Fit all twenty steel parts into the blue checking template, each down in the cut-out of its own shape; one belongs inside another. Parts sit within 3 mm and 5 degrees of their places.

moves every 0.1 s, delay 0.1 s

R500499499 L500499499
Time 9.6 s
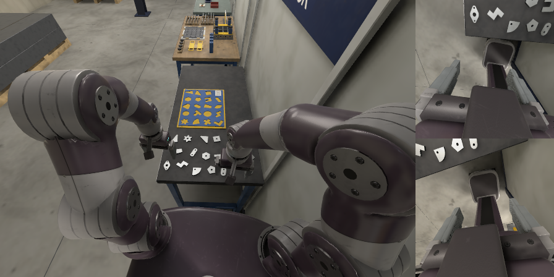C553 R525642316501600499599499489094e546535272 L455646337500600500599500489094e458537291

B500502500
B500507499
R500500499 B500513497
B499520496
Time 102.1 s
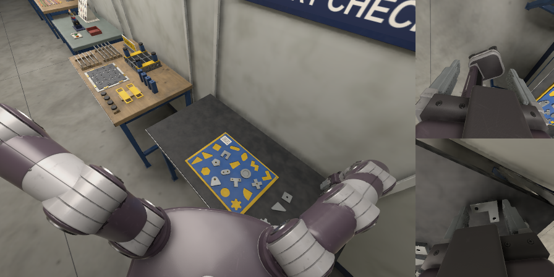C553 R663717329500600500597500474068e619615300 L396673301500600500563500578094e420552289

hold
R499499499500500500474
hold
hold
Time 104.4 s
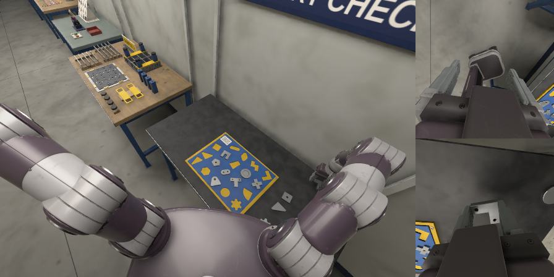C553 R640705335501600500582499443051e610593306 L396673301500600500563500578094e420552289

R438498516500526501500
R438500516500526501500
R438502516501526501500
R439503516501525501500
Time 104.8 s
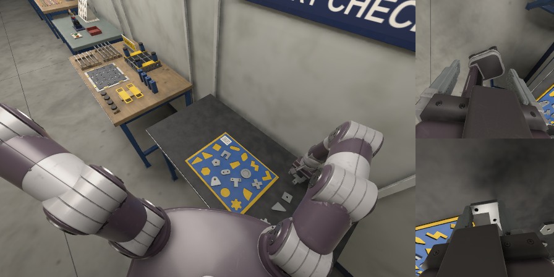C553 R614705342501600500555499416051e596586314 L396673301500600500563500578094e420552289

R442503515501524501500
R448503514500522501500
R464503509500515501500
R480501505501508501500
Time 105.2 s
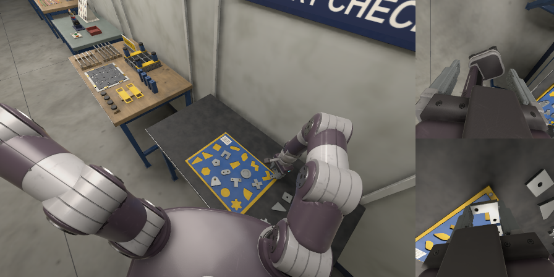C553 R591706348501600499525499403051e582585321 L396673301500600500563500578094e421552288

R492500502501504501500
hold
hold
hold
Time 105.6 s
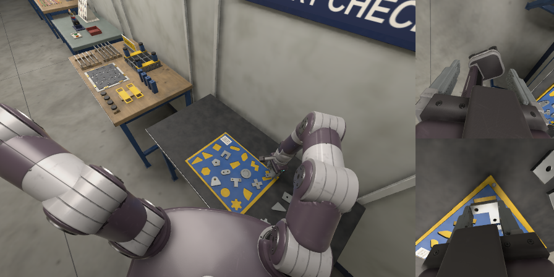C553 R588707349500600500520500402051e578586322 L396673301500600500563500578094e420552288

hold
hold
R501499500
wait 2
R501499499
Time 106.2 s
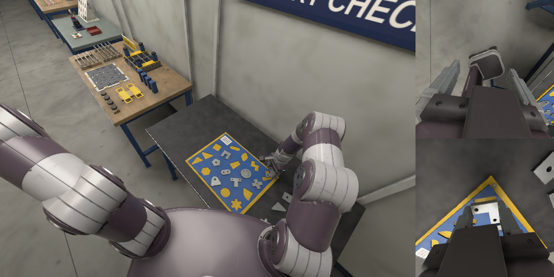C553 R588707349500600500520500402051e578586322 L396673301500600500563500578094e420552288

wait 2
R497505498
R494512497
R495514497
R497513498
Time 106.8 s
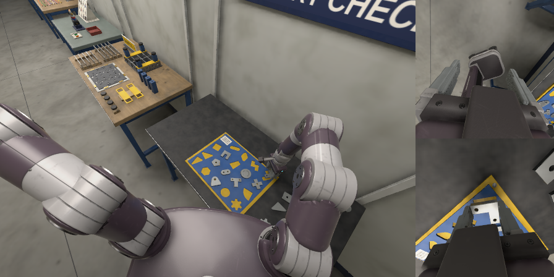C553 R587709349500600500519500402051e578588323 L396673301500600500563500578094e421552289

R499509499
R500505499
R500503499
R500503498
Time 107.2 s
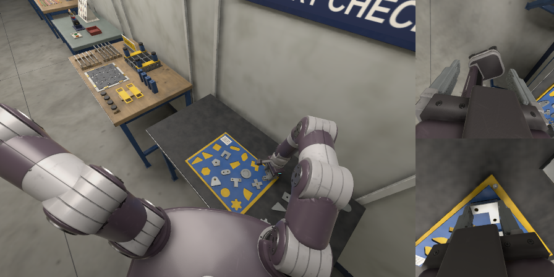C553 R586714349500600500520500402051e578592324 L396673301500600500563500578094e420552288

R500502498
R501501499
hold
hold
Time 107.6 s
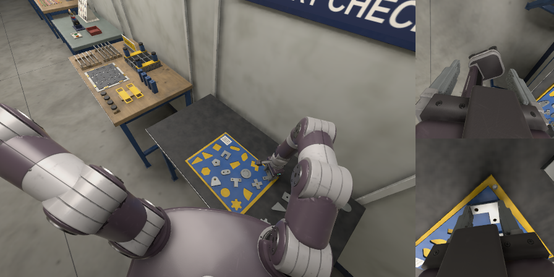C553 R586715348500600500520500402051e578593325 L396673301500600500563500578094e421552288

R500500500500500500510
hold
hold
hold
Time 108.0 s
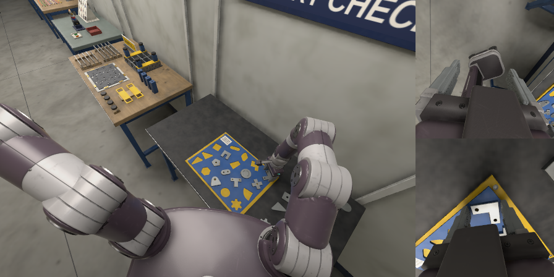C553 R586715349500600500520500402061e578593325 L396673301500600500563500578094e421552289

R500495498
R501490498
R503486498500499500500
R507484496500498500500
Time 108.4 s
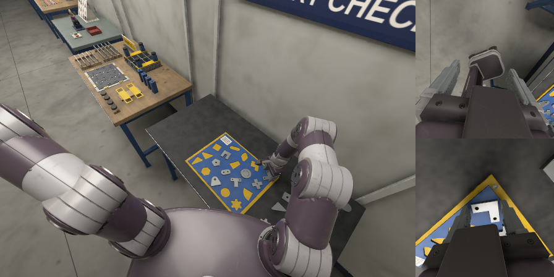C553 R586714348501600500520500402061e578591324 L396673301500600500563500578094e421552288

R521483490500496500500
R536485482500493500503
R550490475500490500500
R559494471500488500500
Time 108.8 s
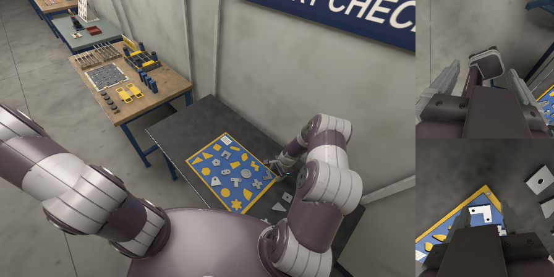C553 R595707345500600500526500403064e584586320 L396673301500600500563500578094e421552288

R563497470500487500500
R563498469499487499500
R563499469499487499500
R563500470499487499500
